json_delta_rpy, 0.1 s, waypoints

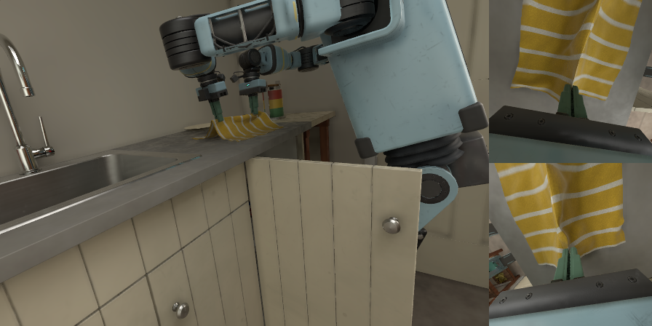R 478 -80 983, -5 11 -99, 99 -16 -6, 2. L 510 115 985, -7 -13 -99, -99 15 5, 2. Base. Camera -94 836 1064, 56 -78 -26, -83 -55 -12

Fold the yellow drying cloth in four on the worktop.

{"right": {"position": {"x": -6.9, "y": 0.2, "z": 21.7}, "rotation": {"roll": 0.1, "pitch": -0.5, "yaw": 0.1}, "grip": 0.00}, "left": {"position": {"x": -8.4, "y": 0.6, "z": 22.9}, "rotation": {"roll": -0.2, "pitch": -0.1, "yaw": 0.1}, "grip": 0.00}, "base": {"forward": -0.3, "left": 0.0, "turn_left": 0.0}}
